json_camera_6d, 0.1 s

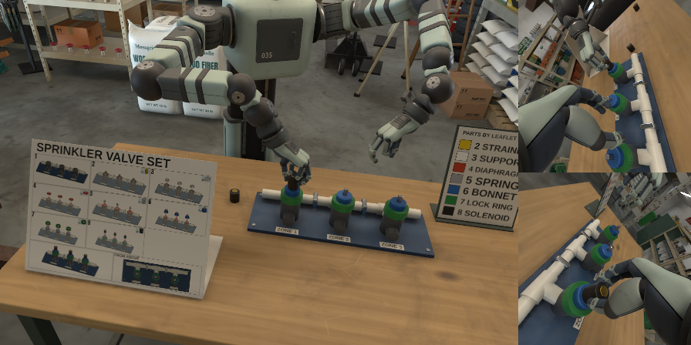R 90 17 955, -4 81 58, 95 22 -24, 21, tips 13 21 104, 20 55 105, 6 55 105, -8 35 48. L 317 -43 954, -5 81 58, 92 -19 35, 42, tips 12 -12 104, 20 -66 105, 5 -67 105, -8 -34 56. Base. Camera 707, 4 -81 -58
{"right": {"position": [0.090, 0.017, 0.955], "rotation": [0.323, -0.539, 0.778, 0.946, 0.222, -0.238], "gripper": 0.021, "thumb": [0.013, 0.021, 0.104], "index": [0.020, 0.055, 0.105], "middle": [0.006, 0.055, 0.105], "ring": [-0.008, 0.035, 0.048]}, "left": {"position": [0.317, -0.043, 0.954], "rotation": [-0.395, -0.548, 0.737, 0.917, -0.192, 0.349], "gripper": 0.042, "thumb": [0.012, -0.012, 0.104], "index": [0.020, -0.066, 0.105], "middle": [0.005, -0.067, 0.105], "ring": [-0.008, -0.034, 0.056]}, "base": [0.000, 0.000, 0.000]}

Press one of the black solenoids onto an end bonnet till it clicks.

{"right": {"position": [0.088, 0.026, 0.962], "rotation": [0.322, -0.542, 0.776, 0.945, 0.229, -0.232], "gripper": 0.006, "thumb": [0.016, 0.050, 0.094], "index": [0.018, 0.042, 0.100], "middle": [0.005, 0.043, 0.099], "ring": [-0.008, 0.036, 0.047]}, "left": {"position": [0.318, -0.042, 0.953], "rotation": [-0.396, -0.550, 0.735, 0.917, -0.193, 0.350], "gripper": 0.042, "thumb": [0.013, -0.012, 0.104], "index": [0.020, -0.067, 0.105], "middle": [0.005, -0.067, 0.105], "ring": [-0.009, -0.034, 0.056]}, "base": [0.000, 0.000, 0.000]}
